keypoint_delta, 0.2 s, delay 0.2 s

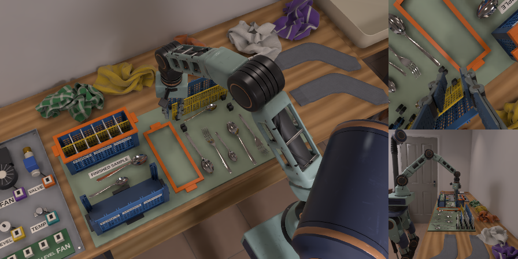R -45 1140 746, 0 100 0, -100 0 -1, 28. Base. Camera 2134, 2 86 51, 100 -2 0

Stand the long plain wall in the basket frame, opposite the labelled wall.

R530504590491499474509499531 B500500500
